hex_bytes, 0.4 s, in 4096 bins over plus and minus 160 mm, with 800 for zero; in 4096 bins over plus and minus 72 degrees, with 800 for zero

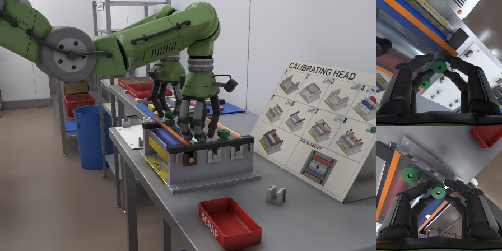R 28 265 875, 0 100 0, -53 0 -85, 20, tips 18 -18 147, 18 18 146, -18 18 146, -18 -18 147. L -53 264 1081, 0 100 0, -85 0 53, 19, tips 19 17 146, 18 -18 146, -18 -20 147, -18 17 146. Base. Camera 381, 0 27 96, 100 0 0

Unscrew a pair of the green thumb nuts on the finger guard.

8007F77FC805800D74D798008008008008008008008008008008008008017FF8037F8805D83D7080081580080080080080080E805800800800800800800
